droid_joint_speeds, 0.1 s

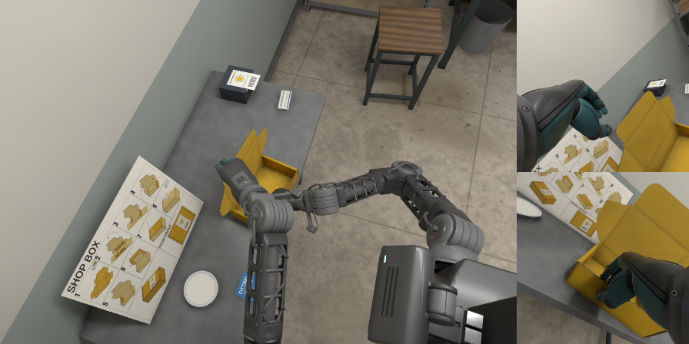R joints 21 48 -20 132 28 -87 44, 508 -253 848, 18 -1 -98, 98 -4 18, 3, tips 17 40 122, 24 59 125, 4 58 124, -13 57 122. L joints 104 0 -71 73 57 -63 43, 596 -203 1151, 36 -25 -90, -73 52 -44, 22, tips 15 -28 124, 21 -65 125, 4 -65 125, -12 -65 121. Torso joints 183. Base. Camera 347 133 1973, 22 -40 -89, -94 -34 -8

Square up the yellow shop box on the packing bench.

[0.25, 0.02, 0.11, 0.00, 0.30, -0.17, -0.14, 0.77, -0.006, -0.015, 0.005, -0.010, -0.001, 0.000, 0.000, 0.000, 0.000, 0.000, 0.000, 0.000, 0.00, -0.01, 0.00, -0.01, 0.00, 0.00, 0.00, 0.77, 0.000, 0.000, 0.000, 0.000, 0.000, 0.000, 0.000, 0.000, 0.000, 0.000, 0.000, 0.000, 0.001, 0.000, 0.000, 0.00]
